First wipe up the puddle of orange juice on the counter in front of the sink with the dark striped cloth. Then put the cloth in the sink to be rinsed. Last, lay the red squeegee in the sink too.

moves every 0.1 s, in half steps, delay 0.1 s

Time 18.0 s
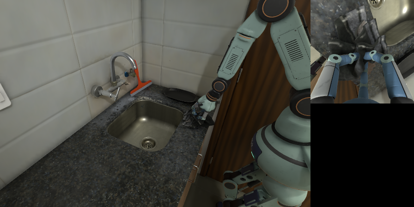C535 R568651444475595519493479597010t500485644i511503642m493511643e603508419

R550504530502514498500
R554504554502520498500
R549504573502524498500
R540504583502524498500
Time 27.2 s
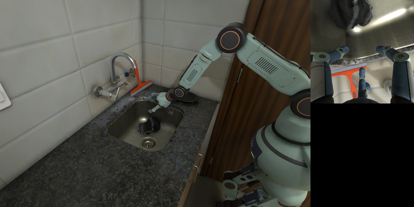C535 R501655475437569536422448465075t500455647i539523646m460523647e578539430

R510416521531482505500
R505422530533484505500
R502426536535486504500
R495434545535488502500
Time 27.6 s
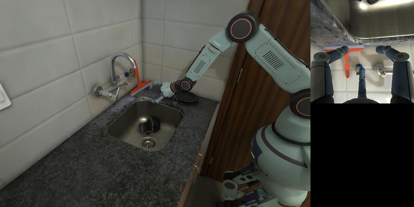C535 R503635482429555544431458441075t500455647i539523646m460523647e586527429

R487438555536490500500
R481446566536492498500
R474454573536492496500
R469460580536494496500
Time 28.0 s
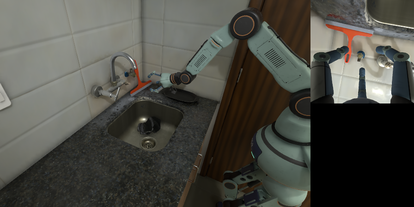C535 R499622496426543552436478427075t500455647i539523646m460523647e588527432

R467464581534494496500
R460478576532494497500
R454492566528496497500
R459504547520498501500
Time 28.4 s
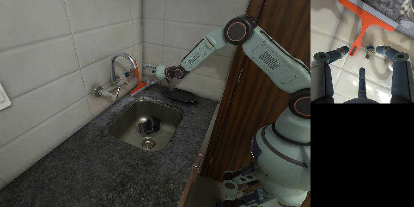C535 R491617511425533557439496421075t500455647i539523646m460523647e587532436

R470508527511498502500
R484506513
R495502505502500502500
hold
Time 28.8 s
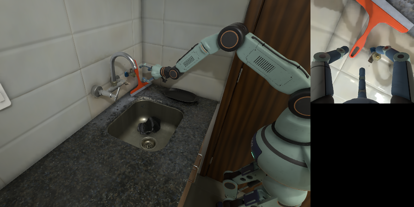C535 R486618517424529558440501420075t500455647i539523646m460523647e583540440

R500500498500500500500
R498500500
R488504510
R475510520
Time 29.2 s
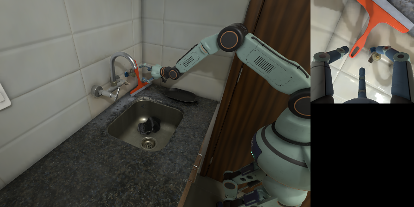C535 R485618517424528558440501420075t500455647i539523646m460523647e583542441

R462514529498500498500
R455518536
R455518536
R459516533
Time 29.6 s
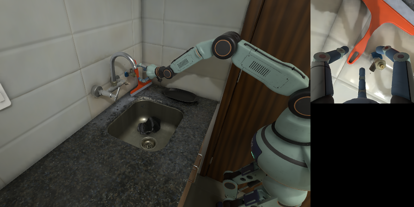C535 R476622525424530558440501420075t500455647i539523646m460523647e579553444

R468512526
R477508518
R487504508
hold
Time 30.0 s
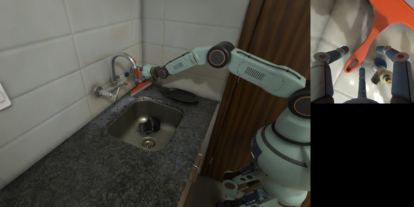C535 R470624529424529558440501420075t500455647i539523646m460523647e577561446

hold
hold
R498500502500500502500t500502500i497498500m503499500
R497502505500498502500t500506499i492495499m508496499
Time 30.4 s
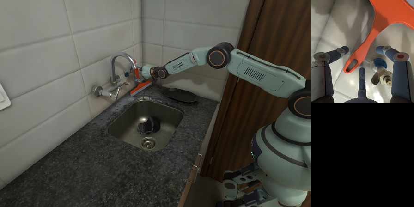C535 R470624529424529558440501420075t500455647i539523646m460523647e577562446

Rt500505500i496497500m504498500
Rt500505500i496498500m504497500
Rt500504501i497498501m504498501
Rt500504500i496498500m504498500
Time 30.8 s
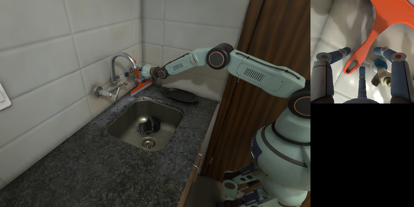C535 R470624529423529557440501420061t500462646i533519646m466519647e577563446

R498500500t500505500i496498500m504498500
Rt500505500i496498500m505497500
Rt500505500i496498500
Rt500505500i496498500m504497500
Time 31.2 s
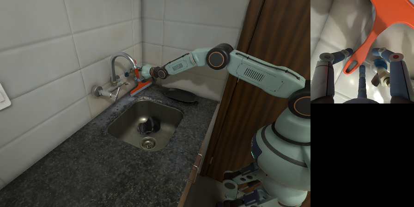C535 R469624529423529557440501420050t500467647i529517646m472517647e577563446

Rt500505500i496498500m505497500
Rt500505500i496498500m505497500
Rt500499500i496498500m500499500
Ri496498500m499500499
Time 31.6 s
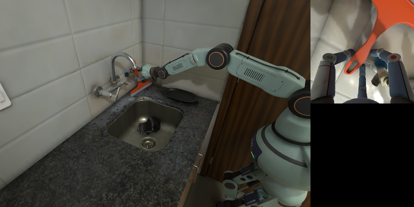C535 R470624529423529557440501420043t500470647i525515646m475516647e577563446

Ri496498500
Ri496497500
Rt500501500i496497500
Ri496497500
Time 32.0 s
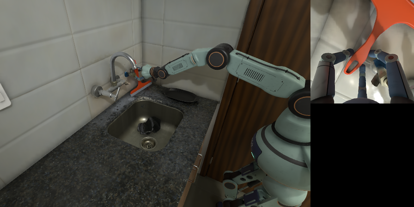C535 R469624529423529557440501420042t500468647i521512647m473516646e577563446

Rt500502500i499499500m501499500
Rt500507498i493496497m507495498
Rt500512496i488492493m513492495
Rt500514494i485490491m516491493
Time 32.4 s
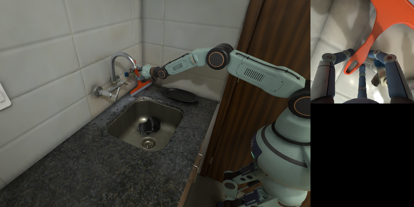C535 R469624529423529557440501420038t500470647i518512646m476514646e577563446

Rt500514495i487490493m512492495
Rt500515495i489490494m508491497
Ri490489495m504491498
hold
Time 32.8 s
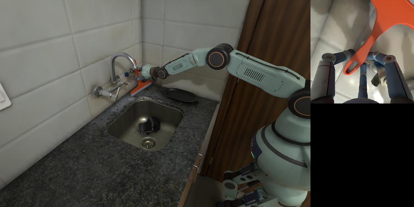C535 R469624529423529557440501420031t500470646i514511645m483514644e577563446

Ri491488494m504490497
hold
R502498498i492487494m504490497
R512490490498500500500
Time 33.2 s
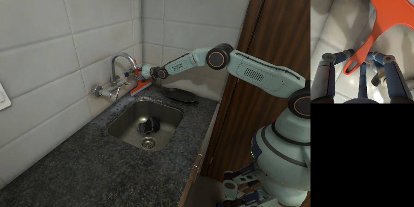C535 R470624529423529557440501420031t500470647i514510645m482513644e577563446

R525478482498500498500
R534470474497502496500i493487494m503490497
R541466467497502496500
R547462456495502493500
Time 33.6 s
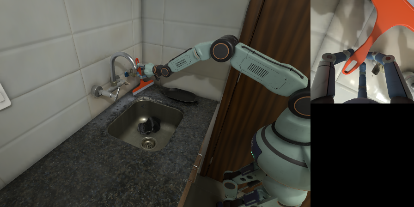C535 R477618524424531557440500420031t500469647i514510645m482512644e580549443

R554462446492500491500i495487495m502491498
R559464431492498487500
R559470417489496486500
R545478405487494484500
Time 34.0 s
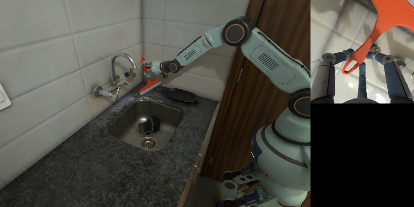C535 R489611509426540555441500420031t500469647i514510645m481511645e588529435

R528490398485492482500
R511502395483490483500
R498508391483488483500t500517494i496486495m501491498
R492512392483488483500
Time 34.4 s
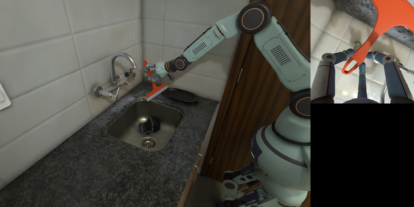C535 R493610486429554544446498416031t500469647i514510645m481511645e592518424

R490516390483486481500
R488522394485486480500
R487528397485486480500
R485542401484488478500
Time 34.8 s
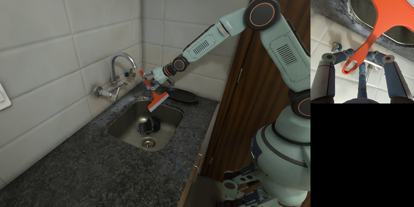C535 R491615466433567532453495412031t500469647i514510645m481511645e593515418

R483558412486488476500
R483574424488490476500
R483588436488492476500
R484598452490496475500
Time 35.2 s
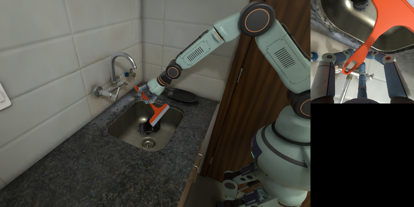C535 R488631446446582519459494409031t500469647i514510645m481511645e584522414

R485604470492498475500
R487606484494498479500
R489608494495500481500
R489608496497502482500
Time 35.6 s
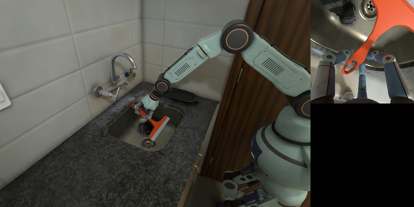C535 R486655442460591514459496409031t500469647i514510645m481511645e572538415

R489608496499502482500
R488608498499502484500t500518493i496487495m500491498
R488608498500502486500
R489606498502502488500
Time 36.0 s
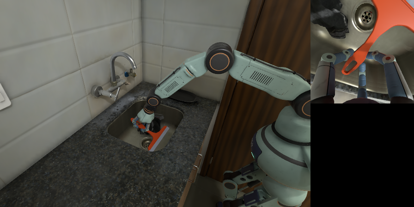C535 R483679441473595514457501410031t500469647i514510645m481511645e563560416

R491600497502502489500
R493584497501502492500
R496566499501500494500
R496546501501500496500
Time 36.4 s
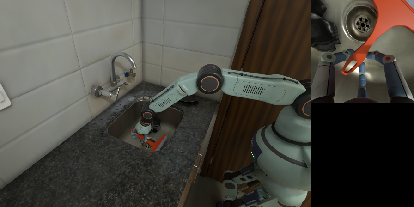C535 R482696441479597515457505410031t500469647i514510645m481511645e560577415

R498534500499500496500
R500530500
R502526500498500498500
R500516500
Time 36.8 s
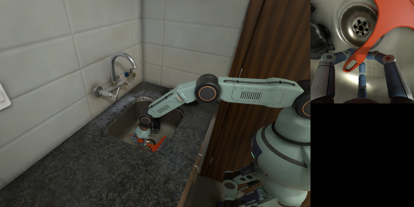C535 R482704441482597515457506410031t500469647i514509644m480511645e560590415

R500506500i497488497
hold
hold
Rt500514495i498491497m502495498
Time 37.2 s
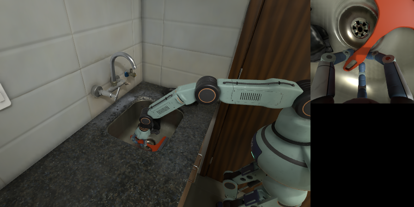C535 R482705441482597514457505410031t500469647i514509645m480511645e560591415

Rt500505498i499497499m500498499
Rt500499500i501500500m499500500
Rt500497500i503501500m497501500
Rt500496500i505502500m495502500
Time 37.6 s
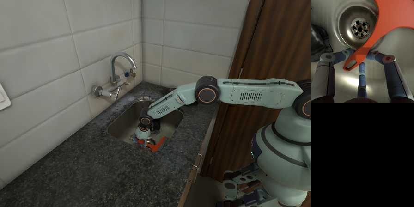C535 R482705441482597514457505410035t500466647i515510645m479512645e560591415

Rt500490499i519510501m487508501
Ri518509501m489507501
Rt500497500i514507502
Rt500502500
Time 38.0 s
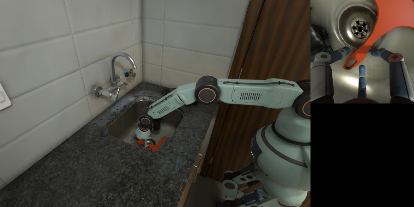C535 R482705441482597514457505410060t500457646i530518646m469518646e560590415

Rt500504500
R500498500
R500484500
R500466500
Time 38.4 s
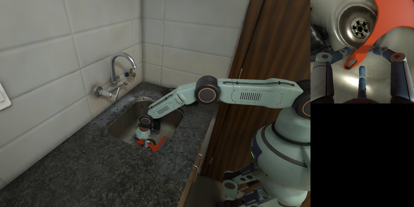C535 R482704441482597514457505410061t500461647i533520647m467519646e560589415

R502446500500500502500
R506432497501500504500
R512416496499498508500
R517408495498498511500t500494500i506503500m494504501
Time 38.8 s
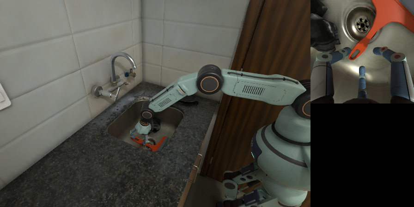C535 R483689440478597514457504410061t500461647i533520647m467519646e561571415

R521402494496498513500t500483500i515509500m485509501
R523402494496498513500
R521402494498498514500
R521402494501498516500
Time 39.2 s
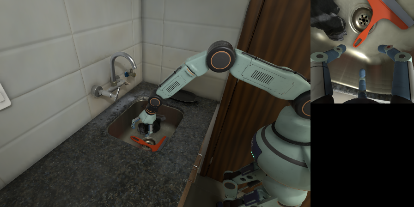C535 R487671439469594512458498409090t500446647i546527647m454526647e565553415

R523402494501498518500
R521402492501500520500i501500500
R519408493503500518500
R519418493503498518500
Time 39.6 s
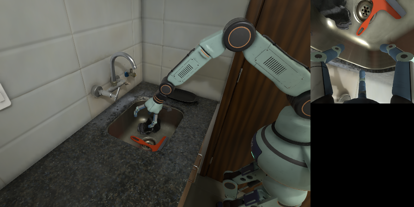C535 R492649438455589513460493409095t500444647i548528647m452528647e576532413

R513440496502498514500
R508460499503500508500
R504482497501500504500
R500494498500500502500
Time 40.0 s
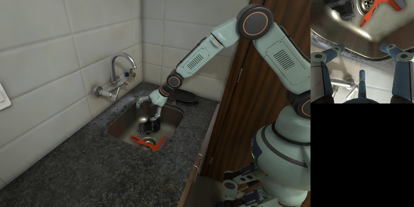C535 R494637437447584515461492408095t500444647i548528647m452528647e584520411

hold
hold
hold
hold
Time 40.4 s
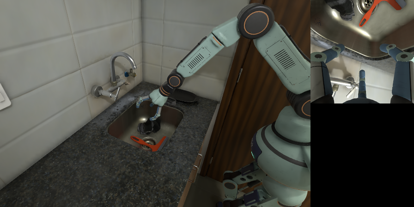C535 R494637437447584515461492408095t500444647i548528647m452528647e584520411

hold
hold
hold
hold
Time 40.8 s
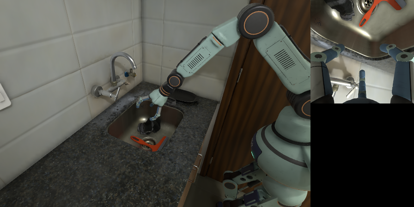C535 R494637437447584515461492408095t500444647i548528647m452528647e584520411

hold
hold
hold
hold
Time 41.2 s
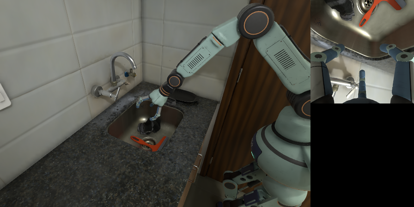C535 R494637437447584515461492408095t500444647i548528647m452528647e584520411

hold
hold
hold
hold
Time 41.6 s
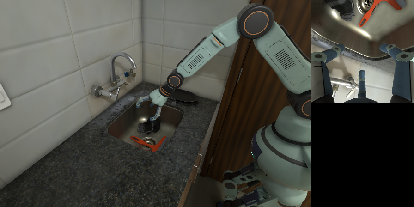C535 R494637437447584515461492408095t500444647i548528647m452528647e584520411

done
